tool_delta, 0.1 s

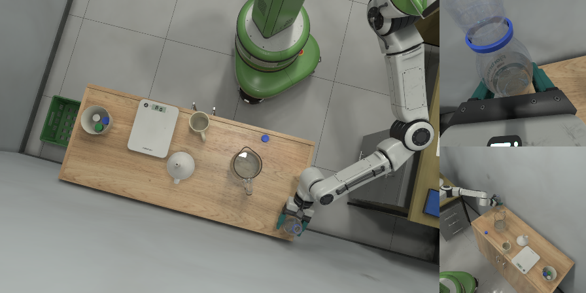R 257 1204 -196, -27 53 -80, -95 0 32, 71. Camera 1302, 0 100 9, 100 0 0

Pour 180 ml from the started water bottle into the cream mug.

R501500500500500500495
